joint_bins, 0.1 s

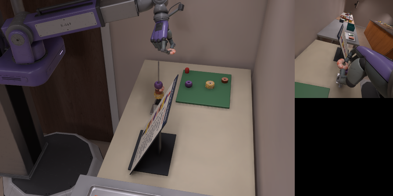R joints -11 100 129 -44 -97 118, 698 -14 282, 38 -12 -92, -28 -96 1, 7, tips 18 28 104, 18 68 105, 7 32 70, -8 29 65, -17 31 57. Torso joints 628. Base. Camera 804 -1246 1030, -13 77 -63, 99 15 -3

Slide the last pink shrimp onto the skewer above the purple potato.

132 129 121 128 127 127 0 128 128 128 128 128 128 128 128 128 128 128 128 128 128 128 128 128 128 128
